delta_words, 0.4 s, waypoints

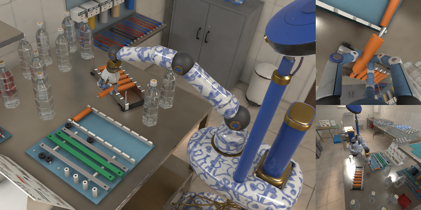R -161 1060 1300, -18 97 15, -70 -23 68, 19, tips 0 -25 146, 6 12 141, -6 12 141. Base. Camera 1200, 6 66 75, 100 -9 0

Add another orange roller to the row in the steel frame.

R right 77 down 12 away 94 tipnear 2 cw 8 tipright 3 close 15t500525488i488485490m512485490 B500500500
